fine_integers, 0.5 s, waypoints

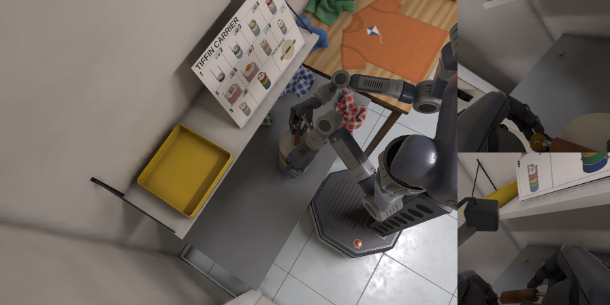R 404 107 301, -31 85 -44, 94 34 0, 5, tips 15 33 124, 16 61 126, 7 45 63, -10 43 56, -22 42 51. L 355 198 258, 0 0 -100, -30 -95 0, 17, tips 15 -30 124, 24 -62 126, 6 -62 125, -10 -40 65, -21 -40 59. Base. Camera 207 579 1484, 29 -21 -93, -82 -55 -13
40370,10683,30120,-12076,-17319,-7616,550,1516,3258,12427,1605,6075,12561,685,4541,6322,-990,4346,5607,-2231,4214,5084,35495,19774,25758,31045,-4716,40,1737,1485,-2952,12395,2387,-6150,12556,614,-6227,12483,-968,-4010,6504,-2128,-3958,5877,0,0,0

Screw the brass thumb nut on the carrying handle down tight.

40366,10677,30120,-12075,-17319,-7620,0,1545,4179,12160,1744,5063,12251,682,4541,6310,-1000,4317,5624,-2201,4217,5079,35489,19724,25781,30081,-8944,-23,131,1647,-4536,11934,2241,-5398,12307,579,-5604,12261,-961,-4001,5962,-2099,-3963,5473,0,1,0
